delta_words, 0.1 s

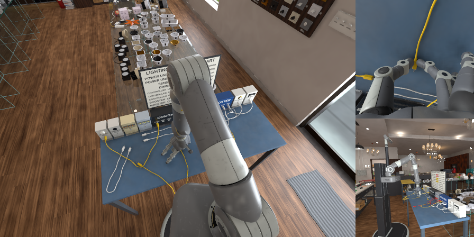R 19 946 446, 1 100 5, -84 3 -54, 5, tips 0 -14 175, 30 116 164, 0 15 177, -30 114 166. Base. Head 5 54. Camera 969, 0 81 59, 100 0 0

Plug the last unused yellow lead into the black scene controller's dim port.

R down 1 tipaway 0 close 5t500521490i500492506m500467483r500497502 B500500500
